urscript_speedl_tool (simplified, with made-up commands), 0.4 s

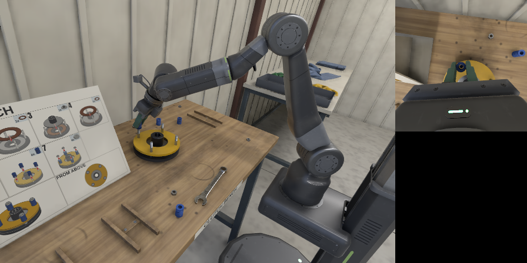R -166 430 774, -42 89 17, 38 0 93, 22. Base. Camera 536, 7 49 87, 99 -13 0

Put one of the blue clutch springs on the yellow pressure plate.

speedl(in_tool([-0.021, 0.001, 0.040, 0.00, 0.00, 0.00]), a=5)
rq_move(254)
set_base([0.000, 0.000, 0.000])
